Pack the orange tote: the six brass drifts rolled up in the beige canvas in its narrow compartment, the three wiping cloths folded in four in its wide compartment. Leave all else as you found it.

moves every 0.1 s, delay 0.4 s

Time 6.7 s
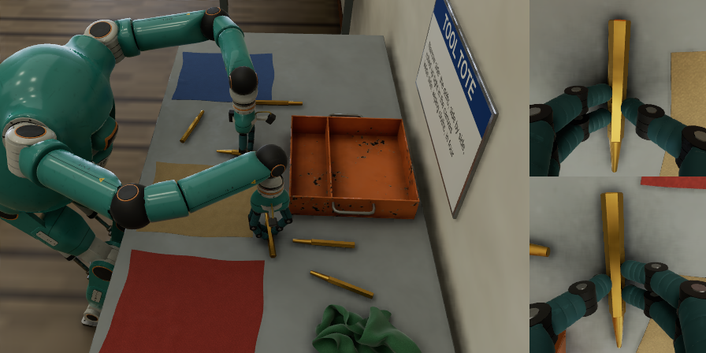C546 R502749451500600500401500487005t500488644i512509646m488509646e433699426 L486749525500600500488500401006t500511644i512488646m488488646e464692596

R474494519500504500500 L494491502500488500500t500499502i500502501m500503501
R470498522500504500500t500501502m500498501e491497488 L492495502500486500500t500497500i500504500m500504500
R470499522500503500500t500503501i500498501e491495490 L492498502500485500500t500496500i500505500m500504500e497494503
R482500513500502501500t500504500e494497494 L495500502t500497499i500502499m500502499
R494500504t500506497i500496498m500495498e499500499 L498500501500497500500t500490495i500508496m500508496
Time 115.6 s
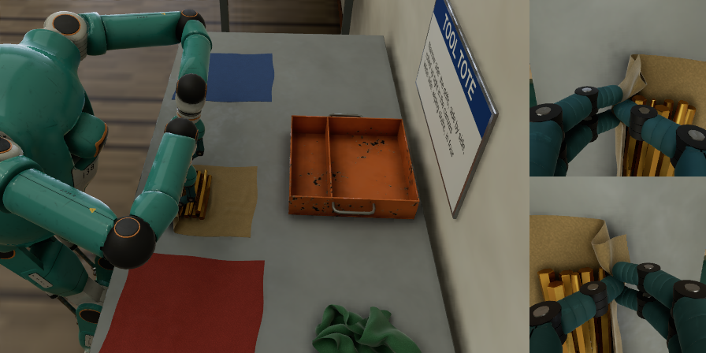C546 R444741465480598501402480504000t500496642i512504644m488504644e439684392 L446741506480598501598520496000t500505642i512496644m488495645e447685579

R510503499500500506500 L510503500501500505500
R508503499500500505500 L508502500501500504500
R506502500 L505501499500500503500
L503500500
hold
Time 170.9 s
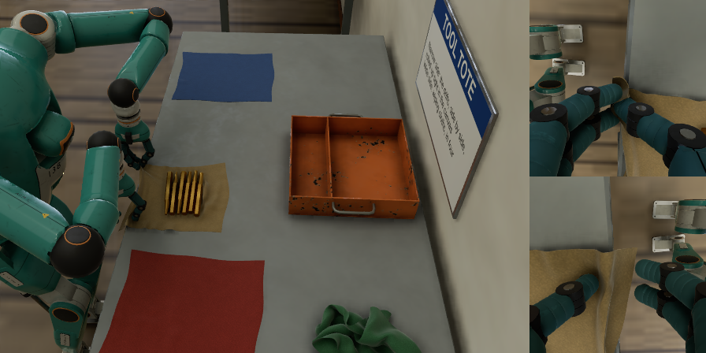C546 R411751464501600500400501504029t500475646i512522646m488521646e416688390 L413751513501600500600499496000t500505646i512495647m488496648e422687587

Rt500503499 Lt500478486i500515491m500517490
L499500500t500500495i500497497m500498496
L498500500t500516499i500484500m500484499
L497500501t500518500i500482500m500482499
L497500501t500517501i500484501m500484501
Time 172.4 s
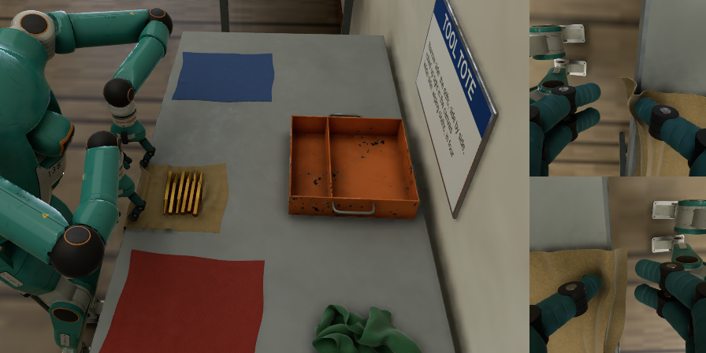C546 R411751464501600500400501504027t500477645i512522646m488521646e416688390 L410751513500600500600499496028t500523645i512478646m488478646e422688586

R500501499 L501500500
R502501499 L503500500 B498500500
R505501499 L506500500 B495500500
R507501499t500500501 L508500499 B492500500
R509501499 L509499499 B489500500
R512502499 L512499499 B487500501
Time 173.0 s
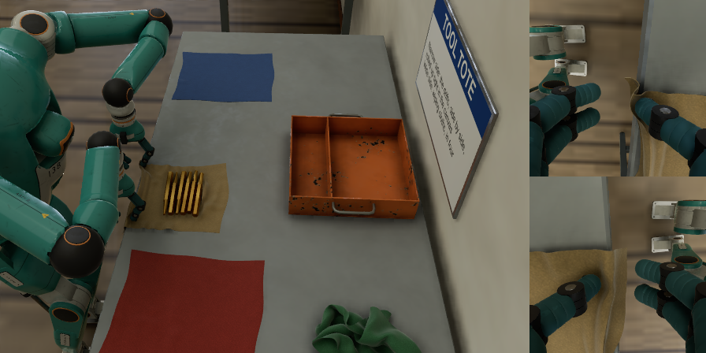C546 R411751464500600500400500504027t500477645i512522646m488521646e416688390 L410751513500600500600500496028t500523645i512478646m488478646e422688586

R514502499 L514500499 B486500501
R514502499 L515500499 B486500500
R515502499 L515500499 B485500500
R515502499 L515500499 B485500501
R514502499t500499500 L514500499 B486500501
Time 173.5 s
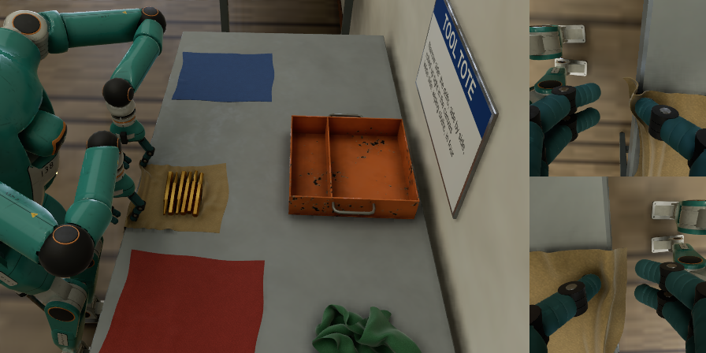C546 R411751464500600500400500504027t500477646i512522646m488521646e411687390 L410751513500600500600500496028t500523645i512478646m488478646e418687587

R513502499 L513500500 B487500500
R512502499 L512501500 B489500500
R509502499 L510500500 B491500500
R507502499 L507500499 B493500500
L504500499 B495500500
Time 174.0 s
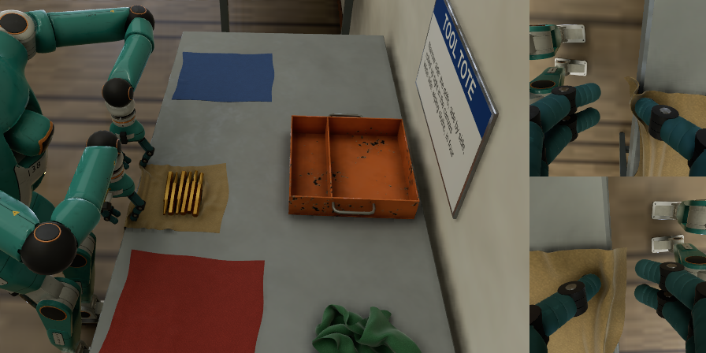C546 R411751464500600500400500504028t500477646i512522646m488521646e404687390 L410751513500600500600500496028t500523645i512478646m488478646e410686588

R502502500
L501500500
Rt500501500
R500502499
hold
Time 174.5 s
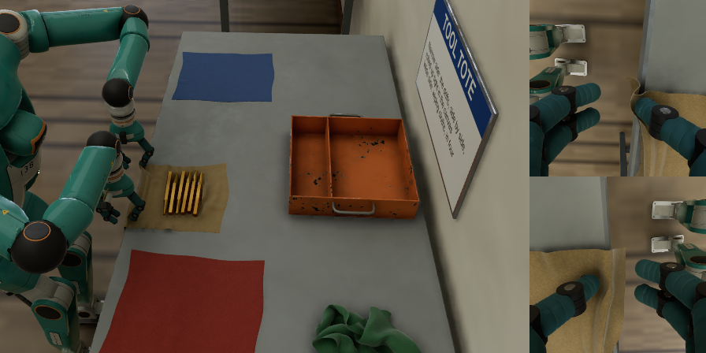C546 R411751464501600500400501504029t500476646i512522646m488521646e399686391 L409751513500600500600500496028t500523645i512478646m488478646e405686587

hold
R498501500500500497500t500494500i500505500m500506500 L499502500500500497500t500506500i500494500m500494500
R496502501499501494500t500489500i500509500m500509500 L498503500500501494500t500509500i500491500m500491500
R496503501499501493500t500489500 L497504500500501493500
R497503501500500493500t500491500m500505500 L497504500500500493500
R497503500500500493500t500497500 L497504500500499493500
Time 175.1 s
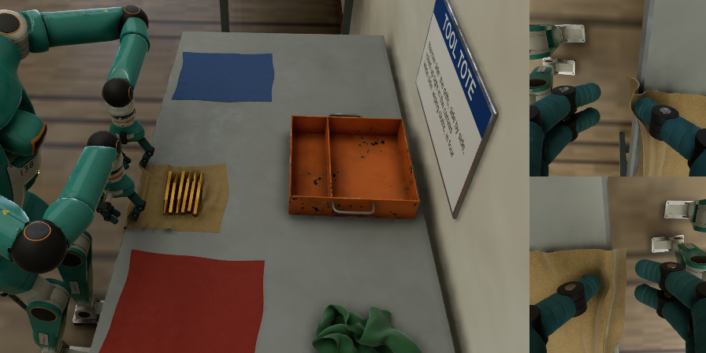C546 R411751464501600500400501504028t500477645i512522646m488521646e399686391 L409751513500600500600500496028t500523645i512478646m488478646e405686587

R497503500500500493500t500501500 L498504500500500493500
R499503500500500493500t500503500 L500504500499500493500
R502503500500500493500t500503500 L502503500499500493500
R503503500499500493500t500503500 L504503500500500493500
R503503500499500493500 L505503499500500493500
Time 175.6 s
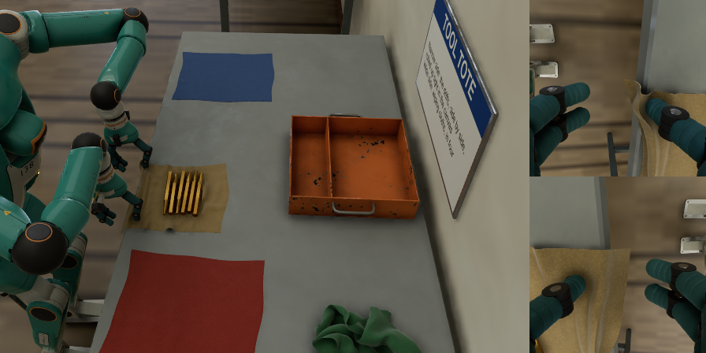C546 R409752465513599499401513504049t500464645i512531647m488530646e399687391 L408753513513599500599487496046t500532645i512469646m488469646e405688587

R503503500500500493500 L505503500500500492500
R503503500500500493500 L505503500500500492500
R503504500500500493500 L505503499499500493500t500500501
R502504500500500493500 L505503499499500493500
R502503499499500493500 L504503500500500493500
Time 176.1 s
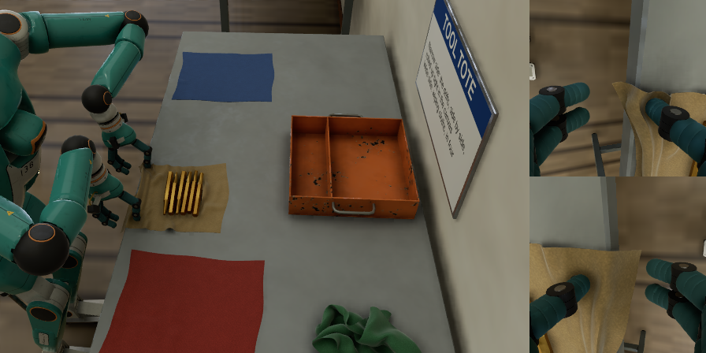C546 R411754465527596499404527504045t500468645i512531647m488531646e399689392 L410754513527596499596473496046t500532645i512469646m488469646e405690587

R502503500499500493500 L503503500500500494500
R501502500 L501503500500500496500t500501500
Rt500499501
hold
hold
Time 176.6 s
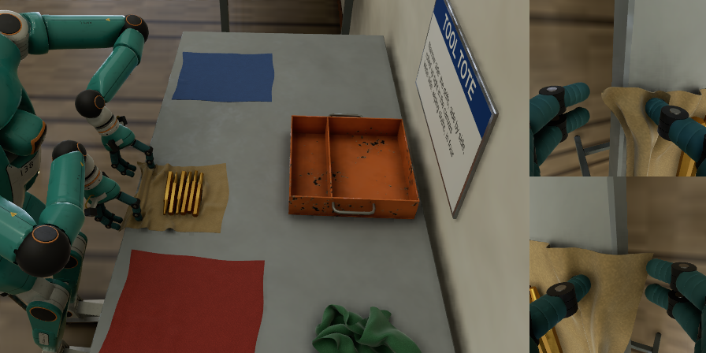C546 R412755465540592498409540504045t500469645i512531647m488531646e399691392 L413755513540592498591460496046t500532646i512469646m488469646e405692586

R501502500500500500500t500495500i500504500m500505500
Rt500494500 Lt500499500
R501502500t500494500
R502502500500500499500t500496500
R503501500
R503501500t500499500
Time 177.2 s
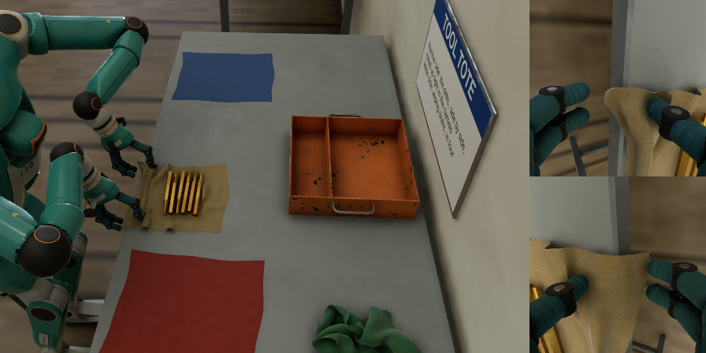C546 R412755465543590498410543504050t500465646i512533647m488533646e399692393 L413756513543590498590457496047t500533646i512469646m488469646e404694586

Rt500501500 Lt500499500
hold
hold
R501499500500500499500t500508500i500492500m500492500 L501500500500500500500t500495500i500504500m500504500
R500497500500500498500t500512500i500488500m500488500 L502500500500500499500
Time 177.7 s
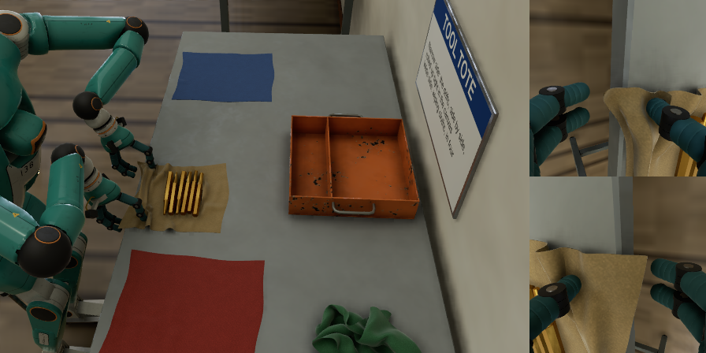C546 R413756465543590498410543504057t500461646i512535646m488535646e399693393 L413756513543590498590457496047t500533646i512469646m488469646e404694586

R499497500t500512500m500489500 L501500500500500498500t500495500i500504500m500504500e501497500
R498498500t500506500i500495500m500495500 L500500500500500498500t500495499i500504500m500504500
R497498500i500499500m500500501 L499500500500500498500t500495500i500504501m500504501
R497499500t500513496i500491498m500491498 L499500500500500498500t500497499i500501500m500501500
R498498501t500523491i500483494m500483494 Lt500487497i500509498m500509498
Rt500525490i500481494m500480493 Lt500496499i500504499m500504499
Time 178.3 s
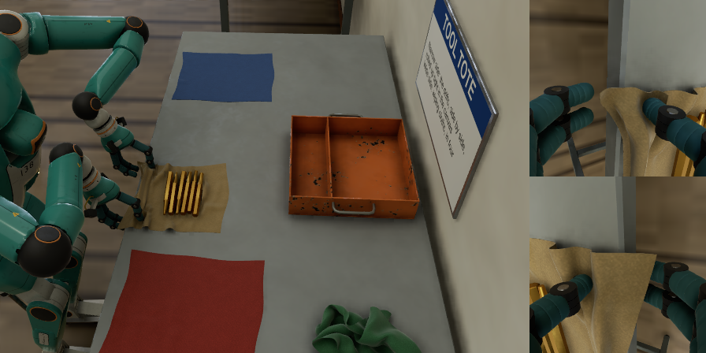C546 R413755465545589498411545504036t500472646i512524647m488525646e399692393 L414755513545589498589455496039t500529646i512473646m488473646e405693586

R499499500t500512496i500489497m500489497 Lt500488496i500510497m500510497
R499500499500500500500t500501501i500498501m500498501 Lt500493498i500506499m500505499
Rt500495504i500502503m500502503 Lt500496500i500503500m500503500
Rt500493505i500504503m500504503 Lt500500501i500499501m500499501
R501501500t500496503i500502502m500503502 Lt500501501i500498501
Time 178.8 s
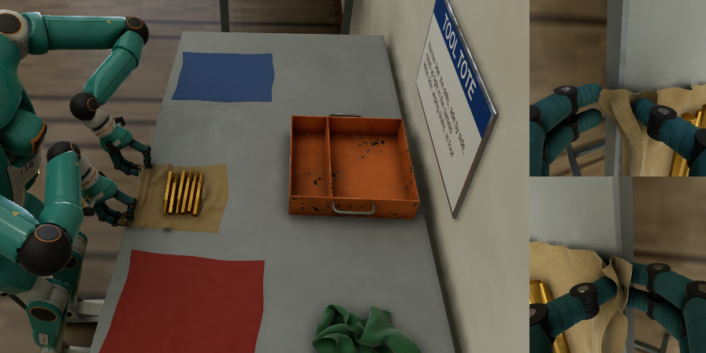C546 R412754465545589498411545504002t500491639i512510642m488510642e399692393 L413755513547588498588453496024t500521644i512480645m488479645e405693585

Rt500498502 Lt500501501m500499501
R501501500t500499501 Lt500502501m500499501
Rt500498501i500501501m500501501 L501501501i500499501m500498501
R502501500500500499500 L504500501
R504500500500500498500 L507498501t500501501i500499501
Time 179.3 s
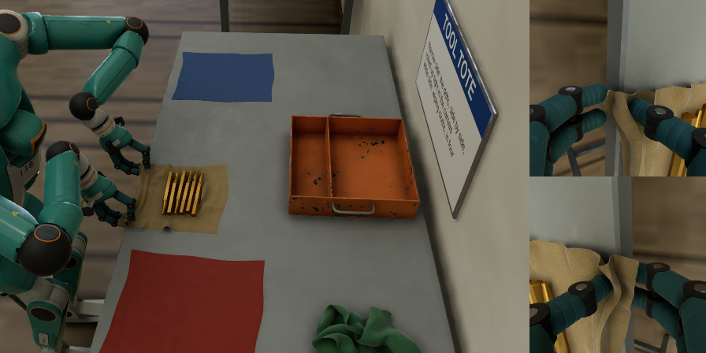C546 R412754465545589498411546504008t500487644i512511645m488512645e399692393 L413755513547588498588453496018t500518644i512483645m488483646e405693585

R505499500t500499501 L507496500i500499500
R505496500 L505495500
R505494500i500499500 L503494500
R505493500t500495501i500504500m500504500 L503493500
R505492500t500491500i500508499m500508499 L503493500
R505492500t500492500i500507498m500508499 L503493500t500504500i500496500m500496500
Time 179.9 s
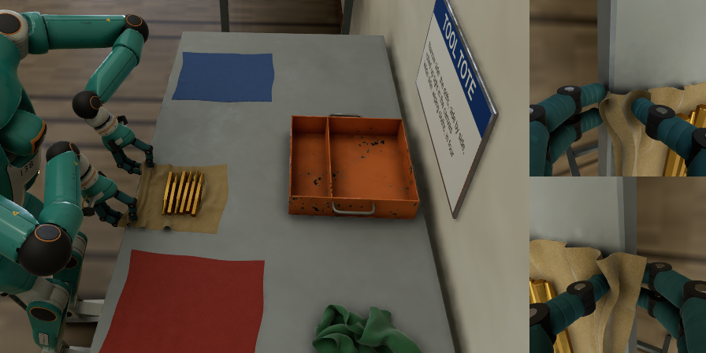C546 R413753465547588498412547504012t500485645i512514647m488514646e399692393 L415754513547588498588453496022t500520645i512482646m488481646e405692586

R505493500i500505498 L504494500i500496500m500496500
R505495500i500502499m500502499 L505496500i500496500
R504497500i500499500m500499500 L504497500i500499500m500499500
R503498500i500498501m500498500 L503498500
hold
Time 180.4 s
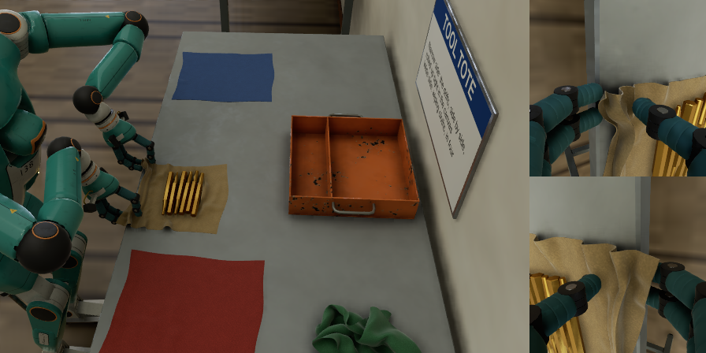C546 R415750465547588498412547504030t500477645i512524646m488524647e400689393 L417750513547588498588453496026t500522645i512479646m488479646e405690586

hold
hold
R499499499500500497500t500505500i500495500m500496500 L498501499500500502500t500506500i500495500m500494500
R497498499500500494500 L495502499500500504500t500513500i500487500m500487500
R495498500500500494500t500505500i500494500m500496500 L494503498500500504500i500488500
R496499500500500495500t500505500i500494500m500496500 L494504497500500504500
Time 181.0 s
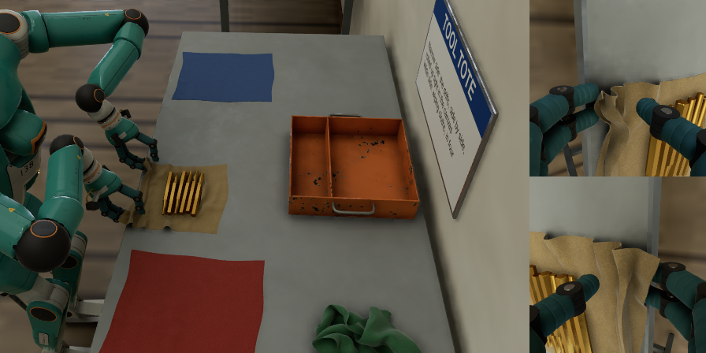C546 R416748465547588498412547504030t500476645i512523647m488524646e400688393 L418749513547588498588453496030t500524645i512477646m488477646e405688587

R496501500t500505500i500495500m500496500 L495504497500500505500
R497502500t500505500i500494500m500496500 L495504498500500505500
R497502500t500505500i500494500m500496500 L496505498500500505500
R497502500t500505500i500494500m500496500 L496505499500500504500
R497502500t500505500i500494500m500495500 L496505500500500503500
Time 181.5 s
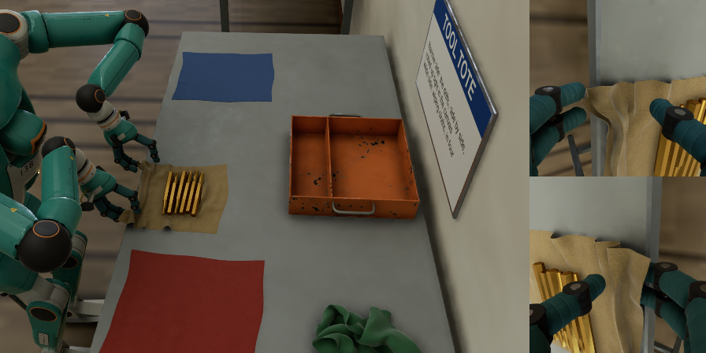C546 R415747464554584498416554504019t500482645i512517647m488519646e400689393 L416750512542591498591458496054t500536645i512465647m488465646e405689586

R497502500t500505500i500494499m500495500 L496506500
R497502500t500505500i500494499m500495500 L498506500
R497502500t500505500i500494500m500495500 L500506500e501500498
Rt500505500m500495500 L500505500
R499501500t500506499i500495499m500495500 L500504500
